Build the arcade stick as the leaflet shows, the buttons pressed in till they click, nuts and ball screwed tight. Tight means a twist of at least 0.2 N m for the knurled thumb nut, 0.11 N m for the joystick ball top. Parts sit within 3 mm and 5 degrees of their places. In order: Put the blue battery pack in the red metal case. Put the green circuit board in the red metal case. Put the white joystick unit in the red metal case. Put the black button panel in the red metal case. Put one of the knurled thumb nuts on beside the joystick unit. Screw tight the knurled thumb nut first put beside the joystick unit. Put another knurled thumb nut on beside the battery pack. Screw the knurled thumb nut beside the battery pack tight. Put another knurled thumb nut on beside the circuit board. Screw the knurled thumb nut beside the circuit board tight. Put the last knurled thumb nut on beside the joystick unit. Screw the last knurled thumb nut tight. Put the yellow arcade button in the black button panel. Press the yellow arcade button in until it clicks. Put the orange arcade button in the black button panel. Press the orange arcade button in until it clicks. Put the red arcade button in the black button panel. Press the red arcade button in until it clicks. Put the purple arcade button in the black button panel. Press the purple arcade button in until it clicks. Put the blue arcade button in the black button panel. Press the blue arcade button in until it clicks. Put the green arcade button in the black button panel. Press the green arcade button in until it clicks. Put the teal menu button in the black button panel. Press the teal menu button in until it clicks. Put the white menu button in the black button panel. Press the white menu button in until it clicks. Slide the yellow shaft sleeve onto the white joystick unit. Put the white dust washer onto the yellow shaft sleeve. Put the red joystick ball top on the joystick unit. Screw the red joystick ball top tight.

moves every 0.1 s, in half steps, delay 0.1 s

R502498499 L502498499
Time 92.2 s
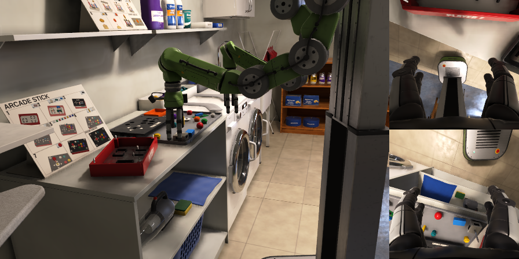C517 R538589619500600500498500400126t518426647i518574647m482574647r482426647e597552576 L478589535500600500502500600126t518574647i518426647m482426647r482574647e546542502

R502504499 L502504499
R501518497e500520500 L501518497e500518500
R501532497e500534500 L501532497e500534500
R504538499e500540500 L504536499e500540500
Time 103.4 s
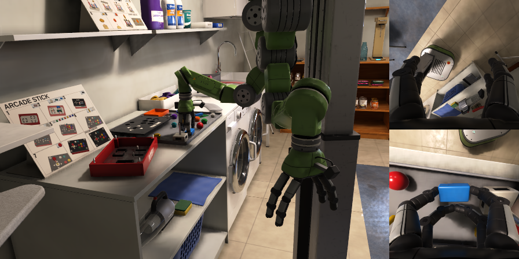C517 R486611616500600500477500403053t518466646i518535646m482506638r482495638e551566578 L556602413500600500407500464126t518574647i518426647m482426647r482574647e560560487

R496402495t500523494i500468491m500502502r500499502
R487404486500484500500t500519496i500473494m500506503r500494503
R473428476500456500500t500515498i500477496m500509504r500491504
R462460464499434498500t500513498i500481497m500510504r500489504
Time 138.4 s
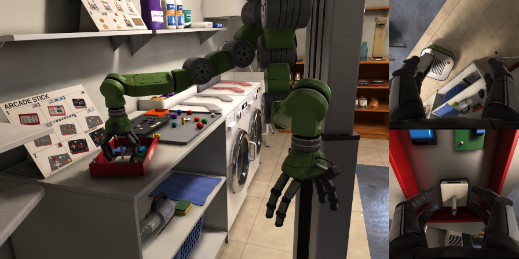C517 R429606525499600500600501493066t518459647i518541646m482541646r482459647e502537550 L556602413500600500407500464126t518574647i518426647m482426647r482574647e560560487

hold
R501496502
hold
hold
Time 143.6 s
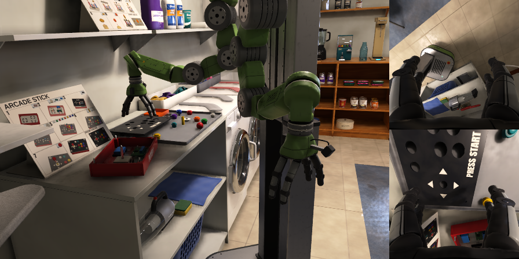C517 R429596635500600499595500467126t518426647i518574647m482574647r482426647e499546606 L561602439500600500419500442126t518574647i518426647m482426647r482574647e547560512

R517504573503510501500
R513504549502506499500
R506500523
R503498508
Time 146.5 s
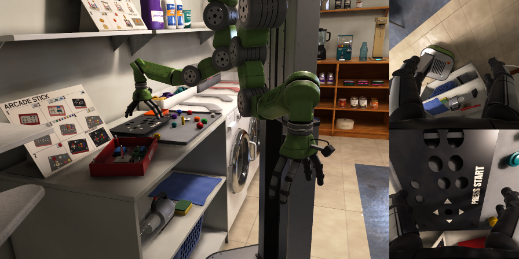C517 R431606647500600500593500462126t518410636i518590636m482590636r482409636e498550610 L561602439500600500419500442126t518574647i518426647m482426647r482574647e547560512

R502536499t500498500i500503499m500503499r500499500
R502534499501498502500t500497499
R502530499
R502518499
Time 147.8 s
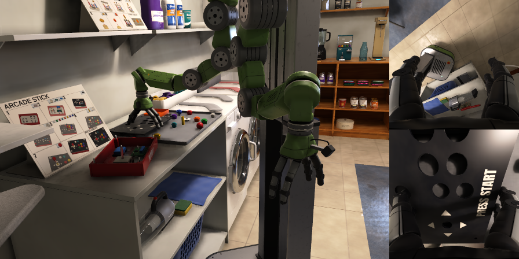C517 R431615647500600500593500463126t518416641i518586639m482585640r482415640e499553610 L562602439500600500419500442126t518574647i518426647m482426647r482574647e547560512

Rt500528509i500456511m500457511r500544511
R502488499t500532509i500450511m500451511r500550511
R502464499
R502434489r500549510
R508410468500498500500m500451510
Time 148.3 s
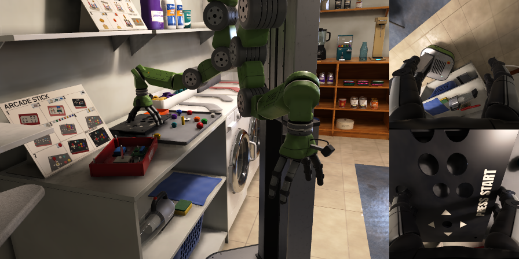C517 R431609646500600500593500463126t518417641i518585640m482585640r482416640e499551609 L561602439500600500419500442126t518574647i518426647m482426647r482574647e547560512

R514418438500494500500
R522448405500492500500
R526476385500490500500
R526488379498490501500
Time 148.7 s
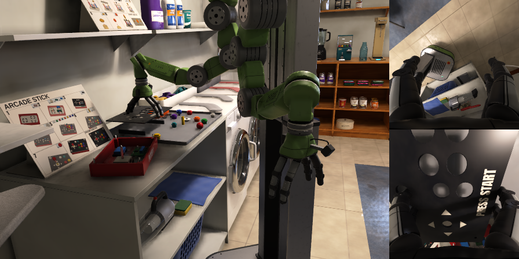C517 R435597628499600501595501468126t518417641i518585640m482585640r482416640e507549602 L562602439500600500419500442126t518574647i518426647m482426647r482574647e547560512

R526492379497490499500
R524492380497488499500
R522490380497488499500
R517490380497490499500
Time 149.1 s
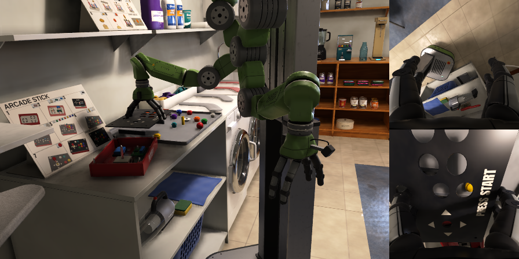C517 R440596602500600500597500476126t518417641i518585640m482585640r482416640e515550596 L561602439500600500419500442126t518574647i518426647m482426647r482574647e547560512

R511492378498490501500e507498483
R499492375498490501500e490496482
R489490377498488501500e473496478
R483490379498488501500
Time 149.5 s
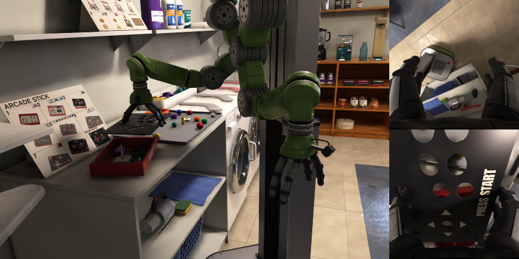C517 R440594572500600501599500485126t518417641i518585640m482585640r482416640e513550591 L562602439500600500419500442126t518574647i518426647m482426647r482574647e547560512

R481490378498490501500
R480490380498490501500
R480498388498490501500
R482514400496490501500
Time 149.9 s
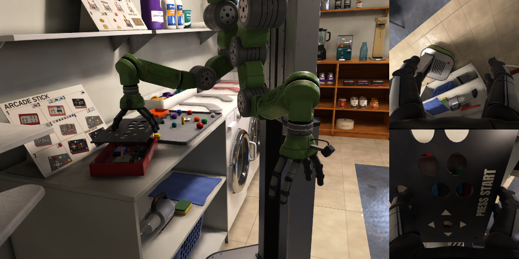C517 R436594550501600501600500491126t518417641i518585640m482585640r482416640e503549583 L561602439500600500419500442126t518574647i518426647m482426647r482574647e547560512

R488528430
R497538467
R501532491
hold
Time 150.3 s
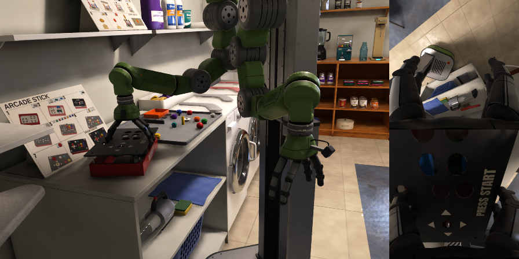C517 R434602541501600500600499493126t518417641i518585640m482585640r482416640e500551579 L561602439500600500419500442126t518574647i518426647m482426647r482574647e547560512

hold
hold
hold
hold
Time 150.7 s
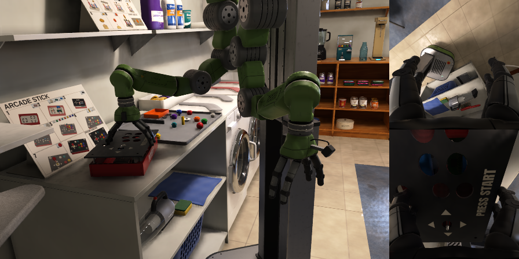C517 R434602541500600500600500493126t518417641i518585640m482585640r482416640e500552579 L562602439500600500419500442126t518574647i518426647m482426647r482574647e547560512

hold
hold
R501498504
hold
hold
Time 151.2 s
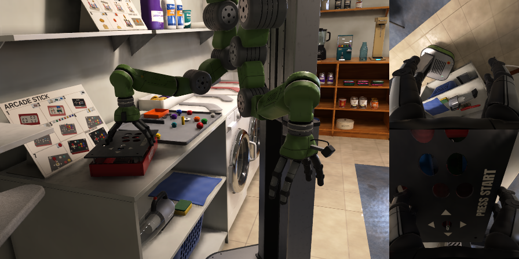C517 R434602541500600500600500493126t518417641i518585640m482585640r482416640e500552579 L561602439500600500419500442126t518574647i518426647m482426647r482574647e547560512

hold
R503498501501498502500
R503502501
R504506501501498502500
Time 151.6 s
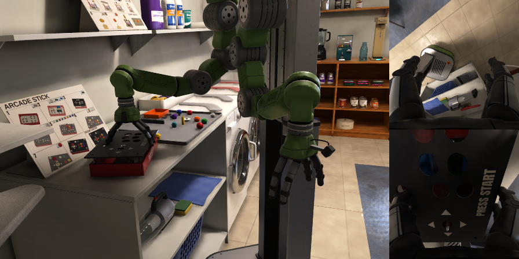C517 R434603541500600500600500494126t518417641i518585640m482585640r482416640e500552579 L561602439500600500419500442126t518574647i518426647m482426647r482574647e547560512

R504506501
R503506501
R503506501
R503508501
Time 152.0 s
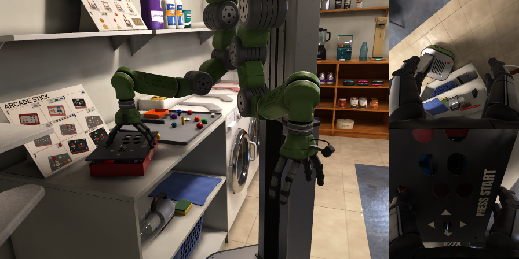C517 R434605541499600500600501495126t518417641i518585640m482585640r482416640e501553579 L561602439500600500419500442126t518574647i518426647m482426647r482574647e547560512

R501506502
R501506502
R503506501
R503506501
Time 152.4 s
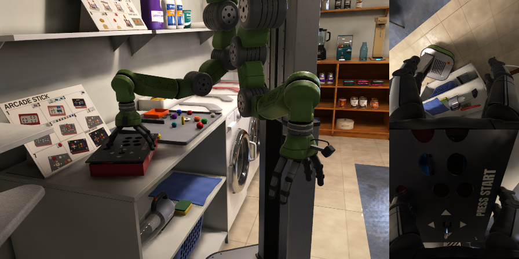C517 R434607541499600500600501495126t518417641i518585640m482585640r482416640e501554579 L561602439500600500419500442126t518574647i518426647m482426647r482574647e547560512

R501506502
R501504502
hold
R503498501
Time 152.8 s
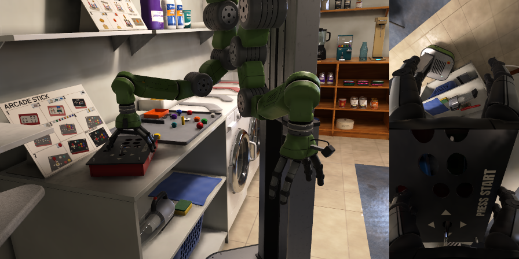C517 R434608541499600500600501495126t518417641i518585640m482585640r482416640e501554579 L561602439500600500419500442126t518574647i518426647m482426647r482574647e547560512

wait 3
R503500501500500500500t500523507i500463510m500464510r500536510
Rt500507503i500488505m500488505r500512505
Rt500499500i500501500m500501500r500499500
Rt500499499i500501499m500501499r500499499
Rt500499499i500501499m500501499r500499499
Rt500499498i500501498m500501498r500499498
Rt500494495i500505496m500505496r500495496
Rt500495496i500505496m500505496
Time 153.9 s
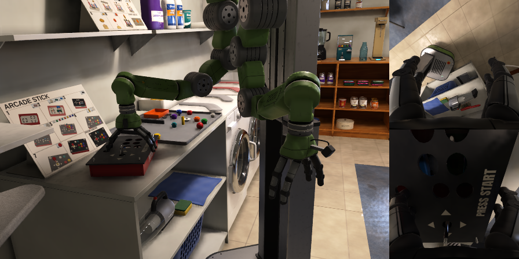C517 R434608541499600500600501495126t518413638i518588637m482588637r482413638e501554579 L562602439500600500419500442126t518574647i518426647m482426647r482574647e547560512

R501496502t500497498i500503498m500503498r500497498
R501484502i500499501m500500501r500500501
R503472501t500501501i500499501r500501501
R503470501m500499501r500501501
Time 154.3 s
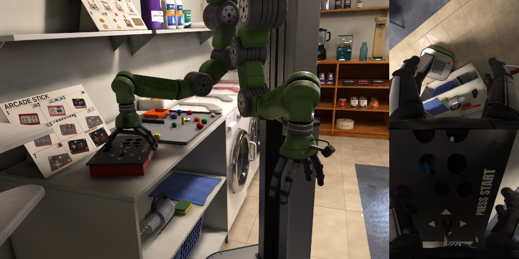C517 R434605541499600500600501495126t518409635i518591635m482591636r482409636e501553579 L561602439500600500419500442126t518574647i518426647m482426647r482574647e547560512

R503474501
R501482502
R501494502
hold
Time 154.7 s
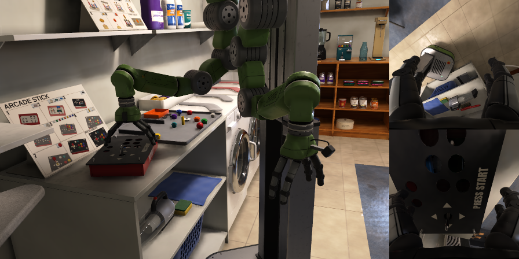C517 R434602541499600500600501495126t518410636i518590636m482590636r482410636e500552579 L562602439500600500419500442126t518574647i518426647m482426647r482574647e547560512

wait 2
R503498501t500502502i500498502m500498502r500502502
Rt500507505i500493505m500493505r500507505
Rt500512509i500487509m500487509r500513509
Rt500513509i500486509m500486509r500514509
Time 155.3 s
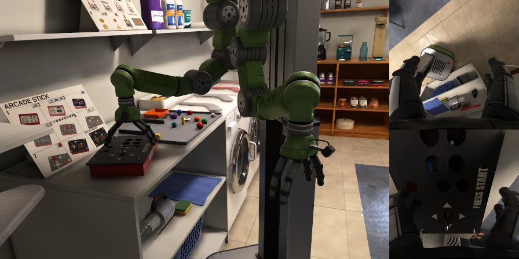C517 R434602541499600500600501495126t518414639i518586639m482586639r482414639e500552579 L561602439500600500419500442126t518574647i518426647m482426647r482574647e547560512

Rr500510506
Rt500505502
hold
hold
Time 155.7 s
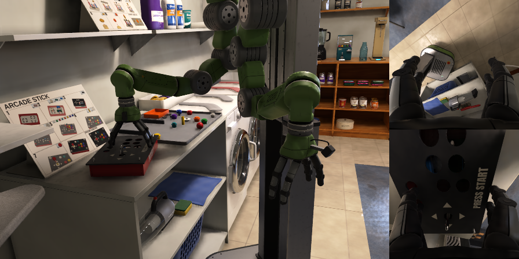C517 R434602541499600500600501495126t518426647i518575646m482575647r482425647e500552579 L561602439500600500419500442126t518574647i518426647m482426647r482574647e547560512

R503488522500498500500t500502500i500497500m500497500r500503500
R508482548500496500500t500508500i500491500m500491500r500509500
R512488583500494500500t500511500i500488500m500489500r500511500
R516496613500490500500t500510500i500489500m500489500r500511500
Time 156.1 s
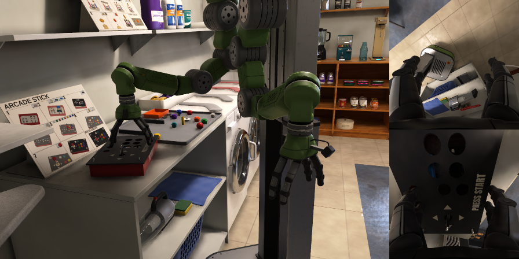C517 R435600548499600500600501497120t518432647i518567647m482568647r482432647e504552584 L561602439500600500419500442126t518574647i518426647m482426647r482574647e547560512

R517500628500490500500t500508500i500489500m500490500r500511500
R518502631502490499500t500506500i500489500m500490500r500511500
R516502632502490499500t500505500i500489500m500490500r500511500
R516502630502490499500t500506500i500489500m500490500r500511500
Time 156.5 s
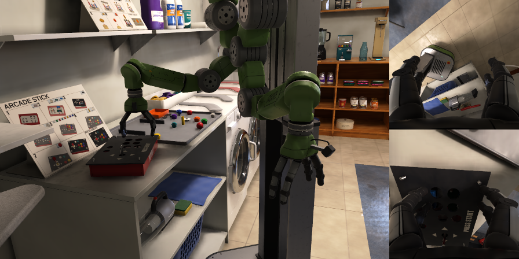C517 R438600575499600499600501505094t518443647i518553647m482554647r482446647e514552592 L562602439500600500419500442126t518574647i518426647m482426647r482574647e547560512

R517502629504490499500t500507500i500489500m500490500r500511500
R518502631504490499500t500508500i500488500m500489500r500511500e516486516
R516500632502490499500t500508500i500488500m500489500r500511500e507484514 Le501498502
R516500632502488499500t500509500i500488500m500489500r500512500
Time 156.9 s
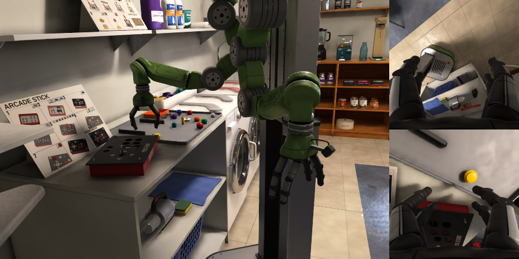C517 R442600603500600499599501512072t518452647i518539647m482542647r482460647e517550596 L562602439500600500419500442126t518574647i518426647m482426647r482574647e547560512

R518502631502488499500t500509500i500488500m500488500r500512500
R516502632503490501500t500509500i500495500m500488500r500506500
R516502632504490501500t500512500i500494500m500494500r500506500
R516502632504490499500t500512499m500495499
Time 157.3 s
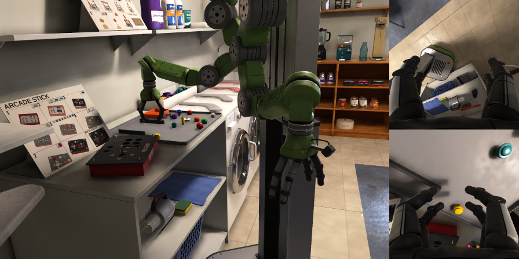C517 R446600635499600499598501521046t518466647i518528647m482527647r482472647e514548601 L562602439500600500419500442126t518574647i518426647m482426647r482574647e547560512

R516500632502490499500t500504499i500492498m500492498r500508498
R516500632502490499500t500511497i500481494m500480494r500520494
R516500632502490499500t500501500i500499500m500499500r500501500
R516500632503490501500t500508498i500494498m500494498r500506498
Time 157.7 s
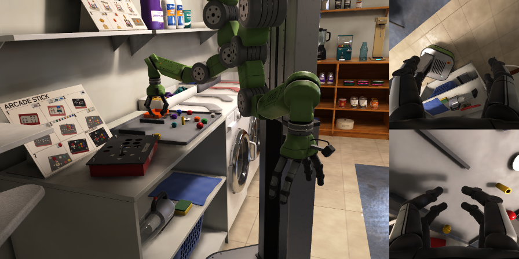C517 R448601660500600499596500527023t518476645i518515644m482515644r482485644e506545613 L562602439500600500419500442126t518574647i518426647m482426647r482574647e547560512

R517500628504490501500t500498502i500510503m500510503r500490503
R515500617504490501500t500499501
R513498591503492501500
R509496563503494501500t500499500r500497500
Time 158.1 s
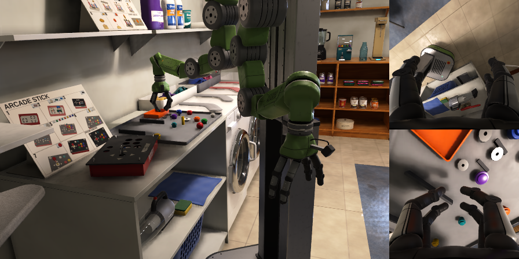C517 R452601686500600499594500534031t518476646i518523646m482523646r482477647e500541628 L561602439500600500419500442126t518574647i518426647m482426647r482574647e547560512

R505496532
hold
hold
R501498497
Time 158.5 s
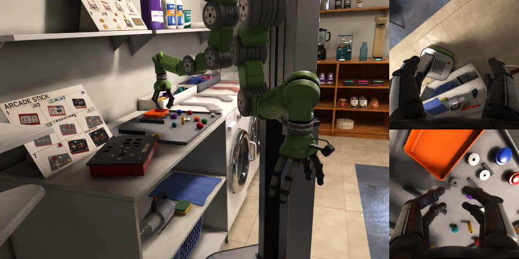C517 R452601692500600500593500536034t518475646i518524647m482524647r482475646e499540631 L562602439500600500419500442126t518574647i518426647m482426647r482574647e547560512

hold
hold
hold
hold
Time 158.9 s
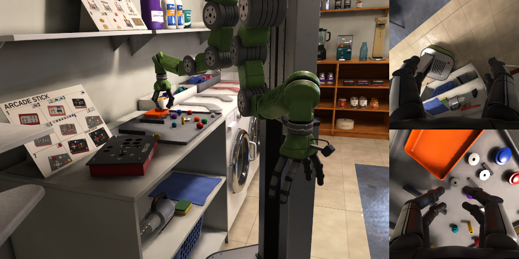C517 R452601692500600500593500536034t518475646i518524647m482524647r482475646e499540631 L561602439500600500419500442126t518574647i518426647m482426647r482574647e547560512

R501498496
hold
hold
hold
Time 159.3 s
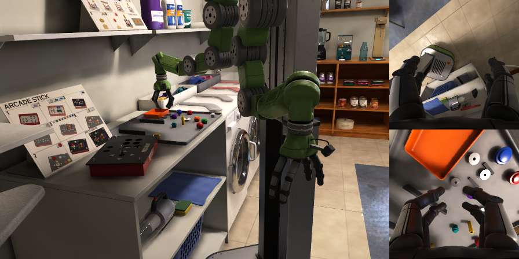C517 R452601692500600500593500536034t518475646i518524647m482524647r482475646e499540631 L562602439500600500419500442126t518574647i518426647m482426647r482574647e547560512

R504510499t500505500i500494500m500494500r500505500e500516500 Le501512497
R506522498t500511500i500488500m500488500r500511500e502520499
R507526495t500512500i500488500m500487500r500512500
R506522498500502500500t500505500i500494500m500494500r500507500
R506522498t500505500i500495500m500496500r500505500
